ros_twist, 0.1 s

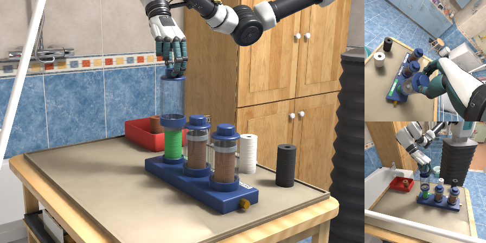R 496 -484 1091, 1 -1 -100, 56 83 0, 29, tips 16 24 124, 24 68 125, 6 69 125, -10 42 56, -22 42 51. Base. Camera 1429 112 1244, -83 -50 -25, -52 85 0

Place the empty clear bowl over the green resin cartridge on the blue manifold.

twist: {linear: {x: -0.002, y: -0.003, z: -0.146}, angular: {x: -0.06, y: 0.01, z: 0.52}}
gripper: {position: 0.015}
thumb: {thumb_x: 0.000, thumb_y: 0.000, thumb_z: 0.000}
index: {index_x: 0.000, index_y: 0.000, index_z: 0.000}
middle: {middle_x: 0.000, middle_y: 0.000, middle_z: 0.000}
ring: {ring_x: 0.000, ring_y: 0.000, ring_z: 0.000}
little: {little_x: 0.000, little_y: 0.000, little_z: 0.000}
cmd_vel: {linear: {x: 0.000, y: 0.000}, angular: {z: 0.00}}
